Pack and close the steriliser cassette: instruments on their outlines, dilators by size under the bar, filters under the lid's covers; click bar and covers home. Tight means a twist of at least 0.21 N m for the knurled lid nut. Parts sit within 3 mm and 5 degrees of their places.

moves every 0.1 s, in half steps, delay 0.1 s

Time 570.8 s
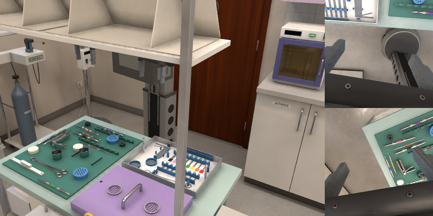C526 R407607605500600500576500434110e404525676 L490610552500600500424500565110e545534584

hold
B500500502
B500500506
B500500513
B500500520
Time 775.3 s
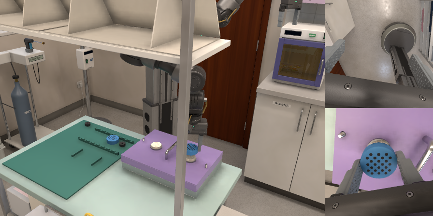C526 R530661495500600500400500503057e478566512 L658565632500600500417500444110e641489694

R499510502
R499522502
R500532500
R501532498
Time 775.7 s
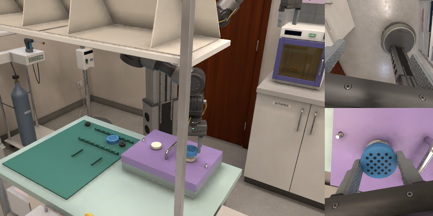C526 R530664495500600500400500503057e478567512 L657565632500600500417500444110e641489694

R500530500
R500526500
R500518500
R500512500
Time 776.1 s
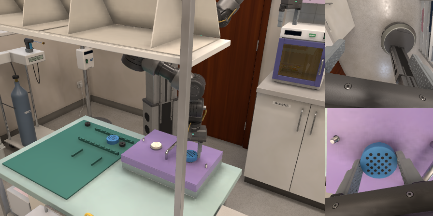C526 R530670494500600500400500503057e479571513 L658565632500600500417500444110e641489694

hold
R499508502
R499508502499500502500
hold
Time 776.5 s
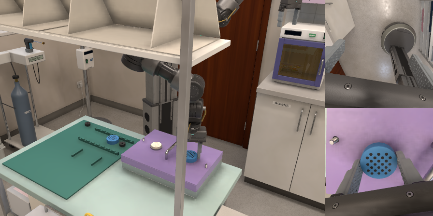C526 R530670494501600500400501503057e479571513 L657565632500600500417500444110e641489694

hold
hold
R501500503
R501496503
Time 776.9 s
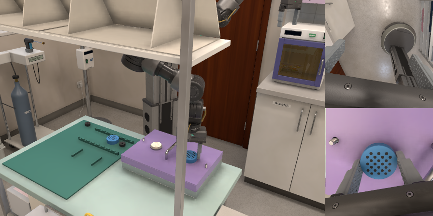C526 R530670494501600499400501504057e479572513 L657565632500600500417500444110e641489694

hold
R502498501
hold
R502504501
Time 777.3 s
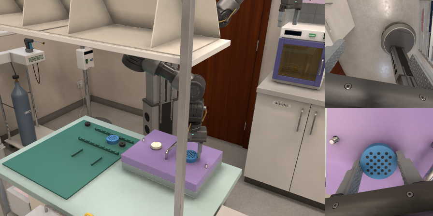C526 R530670495500600500400500503057e479571513 L658565632500600500417500444110e641489694

hold
R500506500
hold
hold
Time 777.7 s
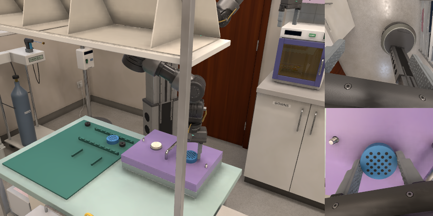C526 R530670495500600499400500503057e480572513 L657565632500600500417500444110e641489694

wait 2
R499506502
R499512502
R499516502
R500518500
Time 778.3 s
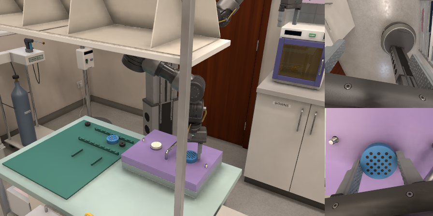C526 R530671495500600499400500503057e479572513 L657565632500600500417500444110e641489694

R500522500
R500526500
hold
hold
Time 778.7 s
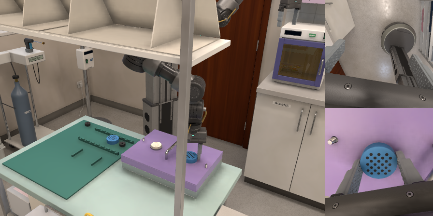C526 R530671495500600499400500503057e480573513 L657565633500600500417500444110e641489694

R500516500
R500510500
R500504500
R500500500
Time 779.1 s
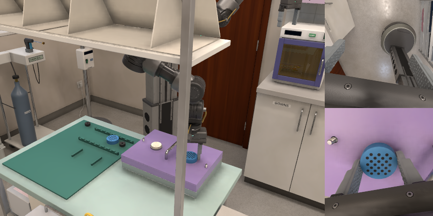C526 R530671495500600499400500503057e480573513 L657565632500600500417500444110e641489694

hold
R500498500
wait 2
R500498500502500501510
R500498500502500501507
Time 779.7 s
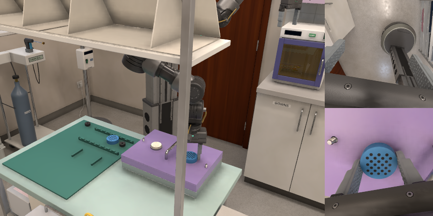C526 R530671495500600499400500503057e480572513 L658565632500600500417500444110e641489694

hold
R500500500
hold
hold
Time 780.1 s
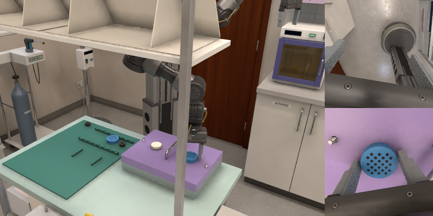C526 R530671495500600500400500503064e480572513 L658565632500600500417500444110e641489694

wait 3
R500484500
R497466501
R484442509498502499500
R466436521500502500503
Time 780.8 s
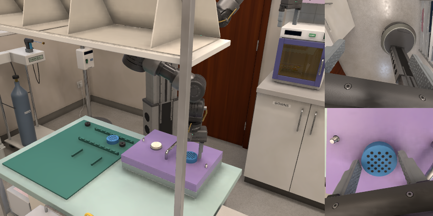C526 R530668495500600500400500503064e479571513 L658565632500600500417500444110e641489694

R436448536500502500500e422460497
R412474551501502498504
R393492560501504498500
R390500560502504501500
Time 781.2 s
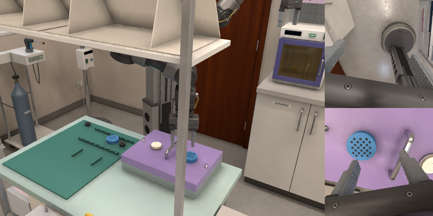C526 R520659501500600499400500504068e466564512 L658565632500600500417500444110e641489694

R389500559502506501500
R391502559
R391500559502506501503
R391500559502506501500
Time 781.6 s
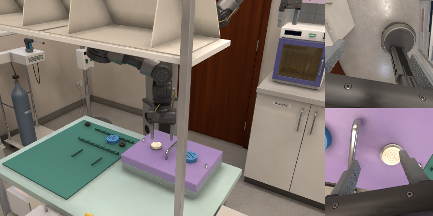C526 R499659512500600499400500508068e444564516 L657565632500600500417500444110e641489694

R390500558502506501500e395494547
R390502558500506500500
R391500556500506500500
R390500558500506500500
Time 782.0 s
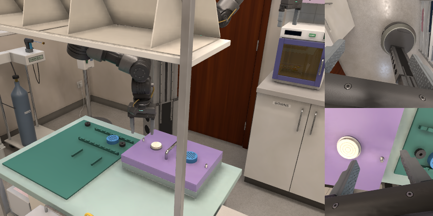C526 R479659523500600500401500511071e424564525 L658565632500600500417500444110e641490694

R391500559502506501500
R395500564502508501500
R400500572500508500500
R408504577500508500500
